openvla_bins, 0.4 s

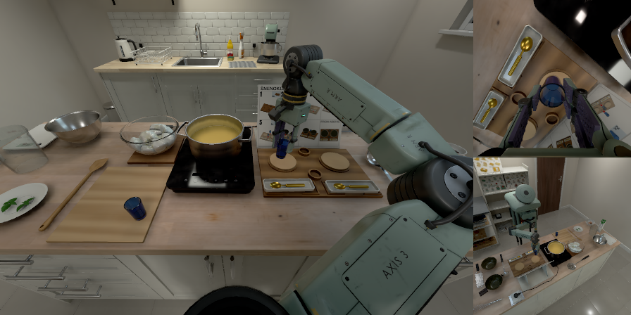R 158 -45 576, -1 77 64, -59 -52 62, 39. Base. Head 0 40. Camera 457, 0 -76 -64

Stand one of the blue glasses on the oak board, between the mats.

189 103 165 128 128 128 71 128 128 128 128 128
